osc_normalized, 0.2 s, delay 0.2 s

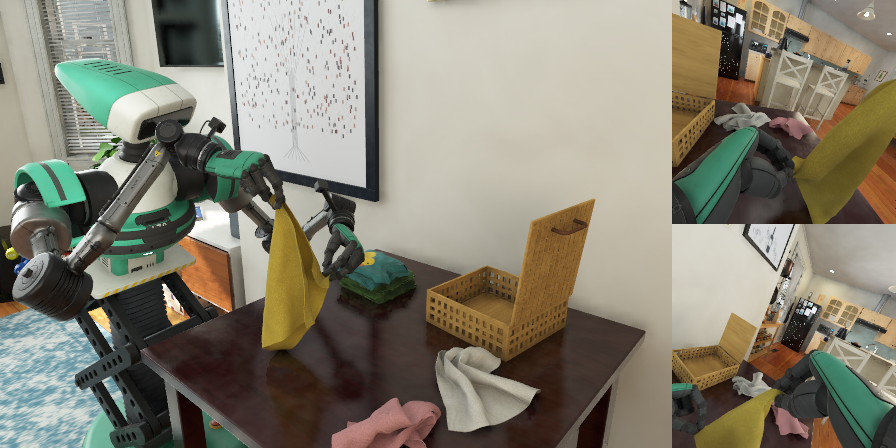R 549 28 1085, 37 37 -85, 88 16 45, 0, tips 13 40 125, 25 50 125, 7 50 127, -10 43 56, -22 42 51. L 550 162 892, 4 -83 -56, -100 0 -8, 0, tips 16 -45 122, 23 -53 124, 6 -55 125, -10 -43 56, -22 -41 51. Camera 1264 -603 1352, -63 71 -32, 75 66 -3

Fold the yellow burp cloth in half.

[0.000, 0.000, 0.000, 0.000, 0.000, 0.000, 1.00, 0.000, 0.000, 0.000, 0.000, 0.000, 0.000, 0.000, 0.000, 0.000, 0.000, 0.000, 0.000, 0.000, 0.000, 0.000, -0.001, 0.013, 0.004, 0.000, 0.000, 0.000, 0.15, 0.001, 0.083, 0.008, 0.004, -0.064, 0.004, 0.000, -0.060, 0.001, 0.000, 0.004, 0.012, 0.000, 0.004, 0.013]
